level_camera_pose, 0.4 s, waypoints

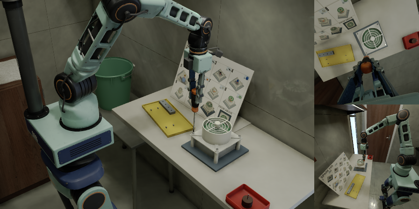R 145 695 1157, 1 100 0, 49 0 -87, 31. Base. Camera 955, 0 54 84, 100 0 0
R536674539501600500549500413031 B500500500

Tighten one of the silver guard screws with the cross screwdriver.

R536675539501600500549500413000
